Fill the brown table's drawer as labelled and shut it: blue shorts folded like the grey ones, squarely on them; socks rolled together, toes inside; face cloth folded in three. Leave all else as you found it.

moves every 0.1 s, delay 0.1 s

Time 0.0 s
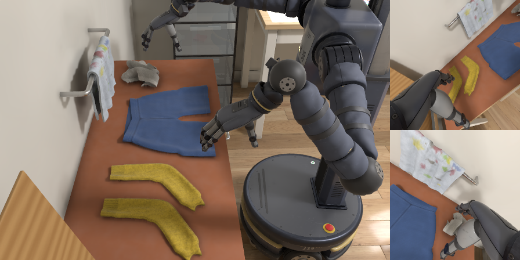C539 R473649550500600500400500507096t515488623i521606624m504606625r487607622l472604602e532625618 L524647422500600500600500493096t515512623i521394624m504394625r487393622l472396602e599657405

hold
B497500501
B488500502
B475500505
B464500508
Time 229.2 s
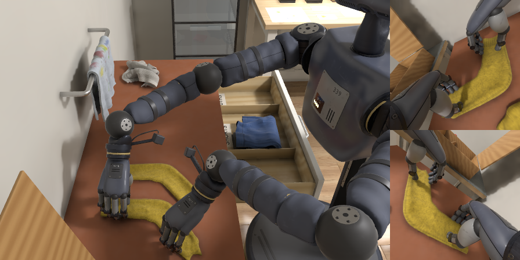C539 R456695410500600496494496400030t515524624i521569625m504570625r487570622l472571609e511645492 L493695389497600498582504557029t515475624i521431625m504431625r487430621l472428609e564627343

R500502500 L500503500
hold
R500502500
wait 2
Rt500504500i500496500m500495500r500495500l501495500 Lt500495500i500504500m500504500r500504500l500505500
R500502500 L500502500
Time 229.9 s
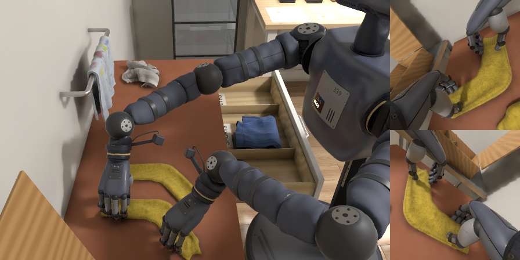C539 R456695410500600496494496400030t515524624i521569625m504570625r487570622l472571609e511645492 L493695389497600498582504557029t515475624i521431625m504431625r487430621l472428609e564628343

R500503500t500504500m500495500r500495500l500495500 Lm500504500r500504500l500505500
Rt500504500i500496500m500495500r500495500l500495500 L500502499t500496500i500504500m500505500r500504500l500505500
Rt500504500i500496500m500495500r500495500l500495500 Lt500496500i500504500r500504500l500505500
Rt500504500m500495500r500495500l500495500 Lt500496500m500505500r500504500l501505500
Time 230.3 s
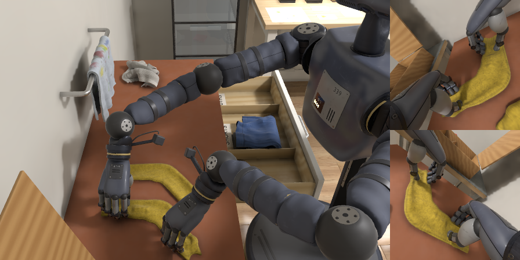C539 R456696411499600496494496400020t515528624i521564625m504563625r487563622l472565609e511645492 L493695389497600498582504557019t515470624i521436625m504437625r487436621l472435609e564628343

Rt500504500i500496500m500495500r500495500l500495500 Lt500496500i500504500m500505500r500504500l501505500
Rt500504500i500496500m500495500r500495500l500495500 L500503500t500496500i500504500m500505500r500504500l500504500
Rt500504500i500496500m500495500r500495500l500495500 Lt500496500i500504500m500505500r500504500l500504500
Rt500505500i500496500m500494500r500495500l500495500 Lt500496500i500504500m500505500r500504500l500504500
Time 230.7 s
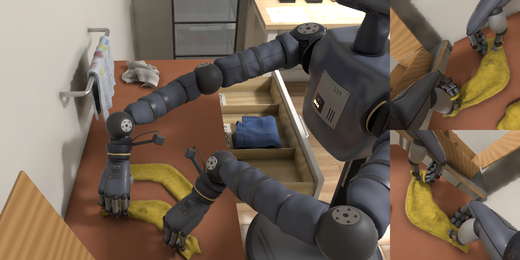C539 R456696411499600496494496400012t515531624i521560625m504558626r487558622l472559609e511645492 L493696389496600498582504557011t515467624i521440625m504442625r487440621l473440609e564628343

Rt500505500i500496500m500494500r500495500l500495500 L499503499t500495500i500504500m500505500r500504500l500504500
Rt500505500i500496500m500494500r500495500l500495500 L499502499t500495500i500504500m500505500r500504500l500504500
Rt500505500i500495500m500494499r500495500l500495500 Lt500495500i500505500m500505500r500505500l500504500
R500504500t500506500i500495500r500495500l500496500 Lt500495500i500505500m500505500r500505500l500505500
